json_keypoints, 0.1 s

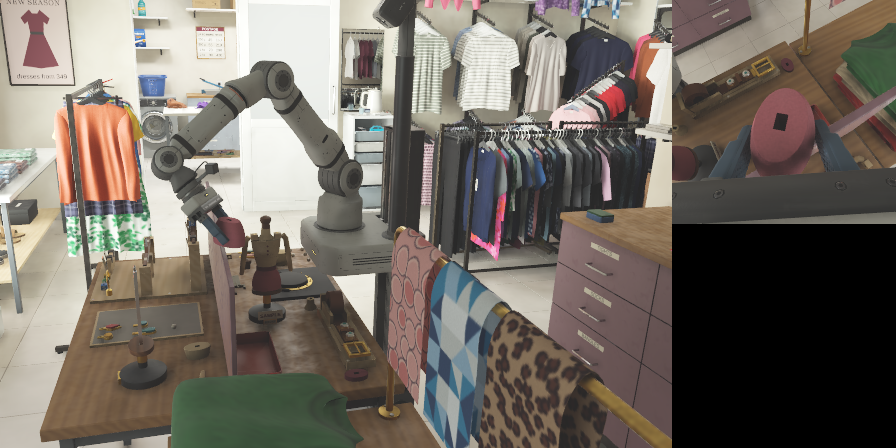R 443 354 342, -59 29 -75, 46 89 -2, 59. Base. Camera 565 1736 786, -26 -92 -29, -96 27 2
{"arm": {"points": [514.6, 319.6, 432.4, 425.2, 319.1, 343.2, 461.2, 389.4, 341.7]}, "base": [0.0, 0.0, 0.000]}

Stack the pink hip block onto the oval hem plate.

{"arm": {"points": [566.7, 284.8, 429.0, 484.4, 317.3, 340.8, 533.4, 366.6, 340.6]}, "base": [-0.1, 0.0, 0.000]}
